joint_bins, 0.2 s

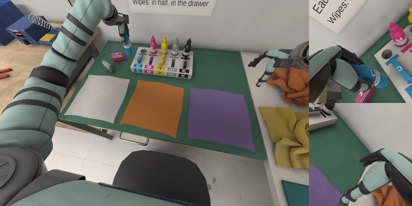R joints 123 96 -106 125 -126 65 -135, 520 -291 941, 0 0 -100, 100 0 0, 81, tips 13 -8 104, 18 86 105, 3 86 106. L joints 73 49 -25 87 81 -110 71, 669 248 944, -1 0 -100, -100 -5 1, 28, tips 13 -13 105, 18 -54 106, 3 -53 106. Torso joints 150. Base. Head 10 48. Camera 198 13 1239, 45 12 -89, 17 -98 -4

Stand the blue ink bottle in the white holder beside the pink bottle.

128 128 128 128 128 128 128 255 128 128 128 128 128 128 128 128 128 146 110 123 85 112 148 99 41 128 128 128 128 128 128 128 128 128 128 128 128 128 128 128
